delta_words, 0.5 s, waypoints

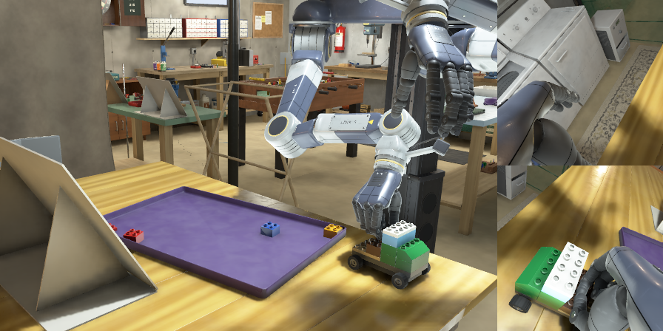R 273 401 880, 15 98 -15, -74 1 -67, 0, tips 18 40 105, 20 50 106, 7 44 69, -10 40 61, -21 39 55. L 247 127 712, -16 99 -3, -19 -1 98, 96, tips 15 12 123, 21 -106 124, 4 -106 125, -13 -107 122, -28 -104 102. Base. Camera 1426, 0 27 96, 100 -1 0

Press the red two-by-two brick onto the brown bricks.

R up 2 away 2 tipaway 1t502516491i503486491m500500494r500501496l500502496 L near 1 B500500500
